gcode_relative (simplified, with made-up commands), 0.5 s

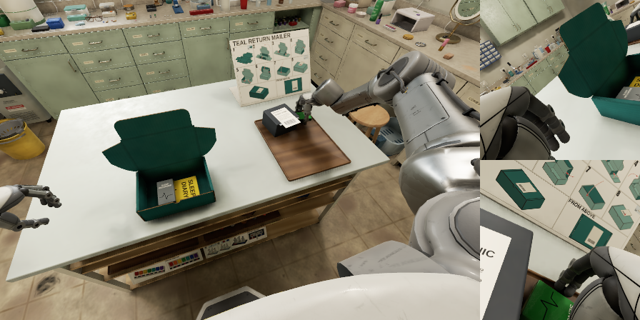R 770 -556 824, 4 -1 -100, 98 -22 4, 69, tips 12 8 134, 26 94 135, 7 93 135, -11 43 72. L 497 364 963, 18 -20 -96, -84 48 -26, 26, tips 15 -29 135, 25 -72 135, 6 -71 135, -12 -72 131. Base. Head -19 51. Camera 127 -25 1451, 60 -20 -78, -32 -95 0

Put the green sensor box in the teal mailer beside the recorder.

T1 G91 G1 X0.0 Y0.0 Z0.0 A0.0 B0.0 C0.0 S56.0
T1 M100 (thumb) 1.8 6.9 0.1
T1 M100 (index) 0.0 -8.3 0.0
T1 M100 (middle) -0.1 -8.1 0.1
